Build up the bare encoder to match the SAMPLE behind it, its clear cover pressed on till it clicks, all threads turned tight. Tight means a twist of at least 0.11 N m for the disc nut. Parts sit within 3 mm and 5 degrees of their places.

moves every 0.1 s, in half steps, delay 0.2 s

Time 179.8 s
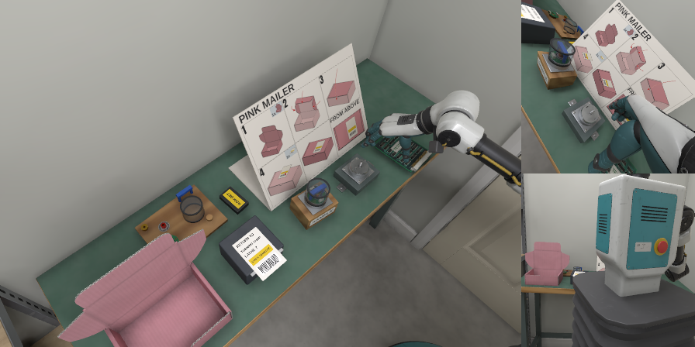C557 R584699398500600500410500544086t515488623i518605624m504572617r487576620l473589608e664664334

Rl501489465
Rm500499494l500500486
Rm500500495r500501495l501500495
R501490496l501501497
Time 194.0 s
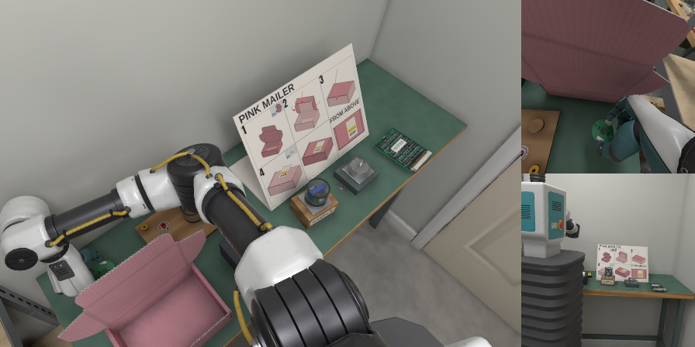C557 R412700315509593535531531410026t515519624i515575625m507545563r490541557l478541551e473634334

R469442474504528506500
R481458482502520505500
R491474490501512503500
R497486497
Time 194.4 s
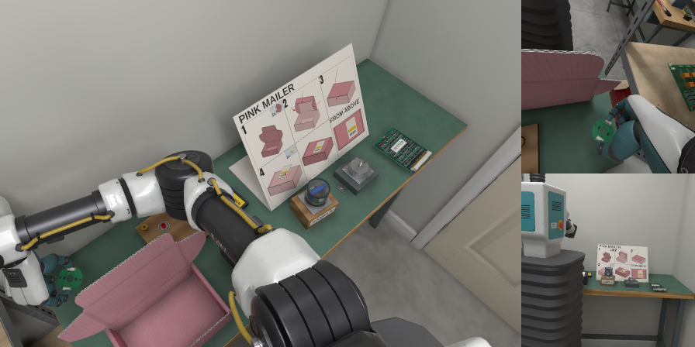C557 R401684306513592537499537407026t515519624i515575625m507545563r490542556l478542551e468634331

hold
hold
hold
hold
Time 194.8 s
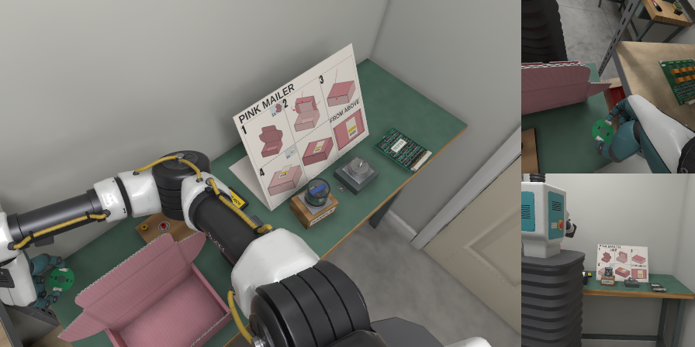C557 R400681305514592536494538408026t515519624i515575625m507545563r490542556l478542551e467634330

R501498498
hold
hold
R503498499
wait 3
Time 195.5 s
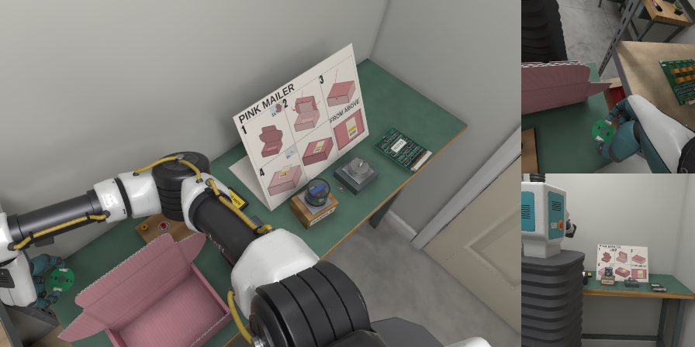C557 R399681305514592536494538408026t515519624i515575625m507545563r490542556l478542551e467634330

B500500498
B499501492
B498502483
B496502474
B495503466
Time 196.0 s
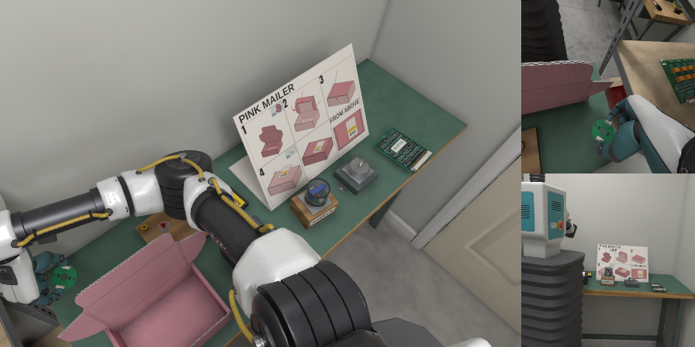C557 R401681307515592536493538408026t515519624i515575625m507545563r490542556l478542551e468634331

B495504458
B494505451
B493505443
B492506436
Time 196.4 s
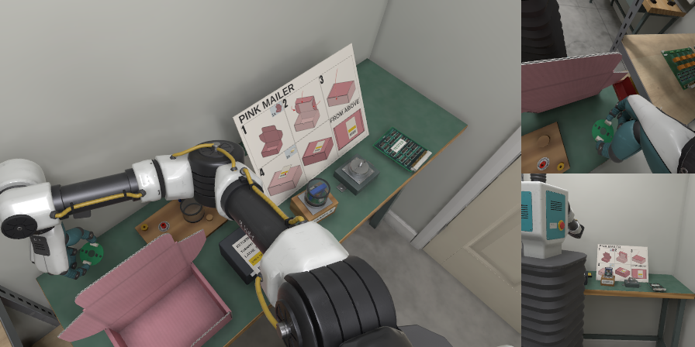C557 R413681320519592534483538409026t515519624i515575625m507545563r490542556l478542551e481634336

B492507431
R503496499502500501500 B491507427
B490507423
B490508420
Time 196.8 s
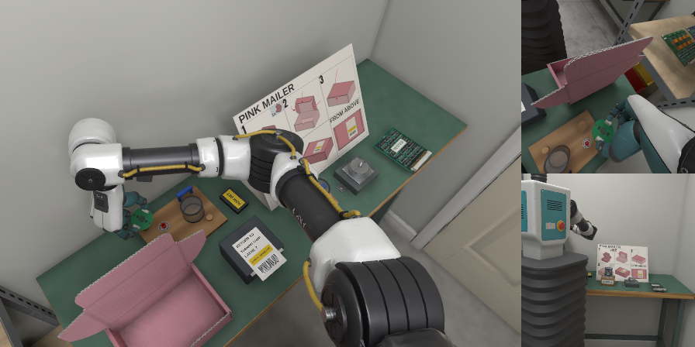C557 R437681341525592530465538414026t515519624i515575625m507545563r490542556l478542551e506634343

B490508419
B490508417
B490508418
B490509418
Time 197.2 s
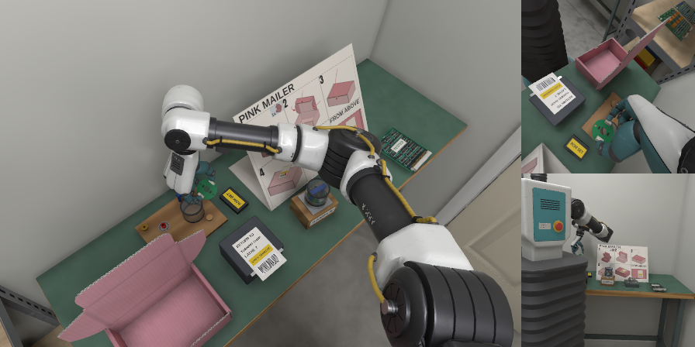C557 R472681359532592524445538425026t515519624i515575625m507545563r490542556l478542551e539634345

B490508421
B491507424
B491507428
B492507432
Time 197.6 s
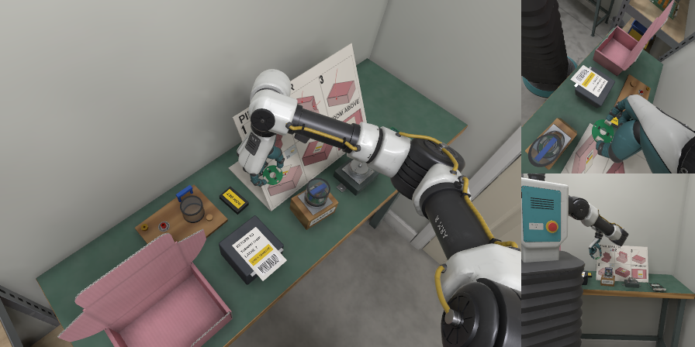C557 R511681368536592515429538441026t515519624i515575625m507545563r490542556l478542551e572634338

B492506438
B493505445
B494505452
B495504459
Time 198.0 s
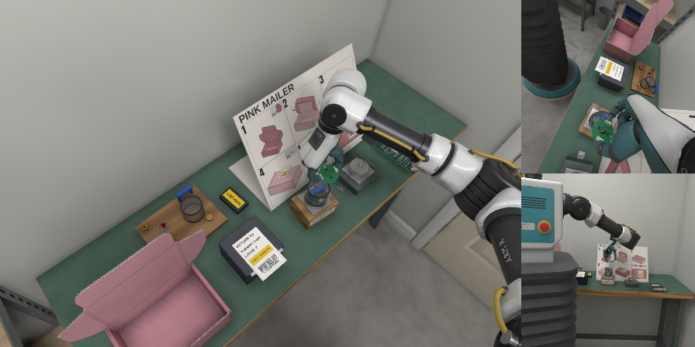C557 R543681369539592508419538456026t515519624i515575625m507545563r490542556l478542551e598634327

B496503467
B497502476
B498501485
hold
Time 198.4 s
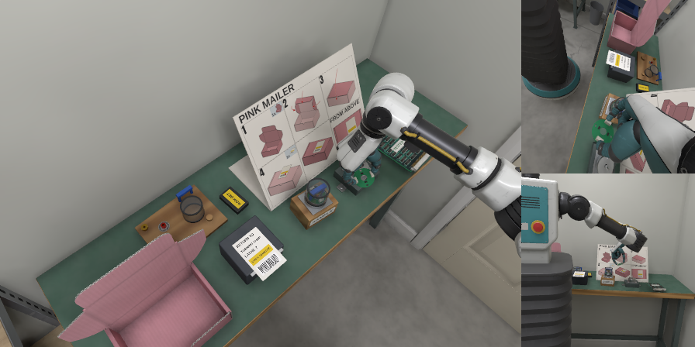C557 R562681366539592503414538466026t515519624i515575625m507545563r490542556l478542551e613634317

hold
hold
R499500504499506502500 B500500500
R502504511500514504500
